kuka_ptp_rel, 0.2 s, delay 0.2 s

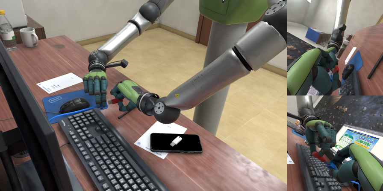R joints 50 -8 -50 27 -47 45 71, 638 189 100, 19 70 -69, 20 66 73, 6, tips 15 35 124, 24 56 125, 6 56 125, -10 43 55, -22 42 51. L joints 76 47 -125 72 38 49 12, 587 194 103, 50 -53 -69, 1 80 -60, 5, tips 17 -33 106, 18 -61 108, 7 -44 66, -10 -42 59, -21 -41 53. Camera 761 808 558, -33 -76 -56, -92 38 4

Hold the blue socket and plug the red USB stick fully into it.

R: GRIP(0.0)
L: PTP_REL {A1 -0.18, A2 -0.41, A3 0.12, A4 -0.54, A5 0.04, A6 0.09, A7 0.13}
L: GRIP(1.5)
